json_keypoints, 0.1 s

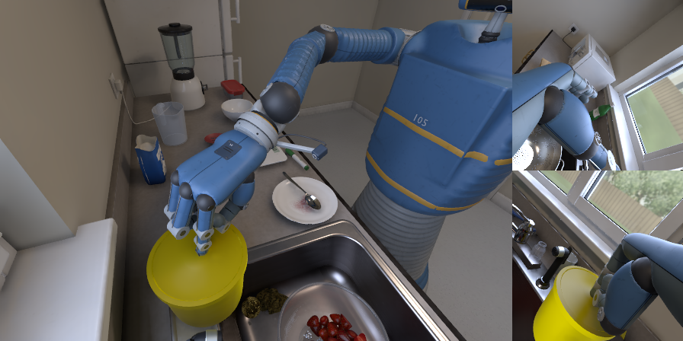R 938 244 163, 39 14 -91, 79 47 41, 0, tips 37 70 129, 32 78 199, 10 70 120, -19 65 106. L 663 690 371, 98 10 -18, 13 -98 15, 154, tips 26 17 196, 37 -167 198, 7 -168 200, -22 -169 194. Camera 936 543 574, -26 -73 -63, -94 34 0
{"right": {"points": [891.7, 226.6, 272.6, 930.2, 238.9, 159.1, 945.9, 248.3, 167.2], "thumb": [36.8, 70.3, 128.7], "index": [31.5, 77.6, 198.7], "middle": [10.4, 70.0, 119.8], "ring": [-18.8, 64.6, 106.5]}, "left": {"points": [545.5, 678.5, 392.8, 674.1, 605.4, 384.6, 651.9, 775.5, 358.1], "thumb": [26.5, 17.4, 196.4], "index": [37.1, -167.1, 198.5], "middle": [7.0, -167.7, 199.5], "ring": [-22.1, -168.6, 193.6]}}

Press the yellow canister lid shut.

{"right": {"points": [894.6, 229.9, 260.0, 930.2, 238.8, 145.3, 946.1, 248.3, 152.7], "thumb": [37.7, 71.0, 128.4], "index": [31.5, 76.1, 198.2], "middle": [11.0, 70.0, 120.0], "ring": [-18.9, 64.6, 106.3]}, "left": {"points": [546.8, 679.0, 392.4, 675.3, 605.9, 384.1, 653.1, 776.0, 357.5], "thumb": [26.4, 17.3, 196.4], "index": [37.1, -167.0, 198.5], "middle": [7.0, -167.6, 199.6]}}
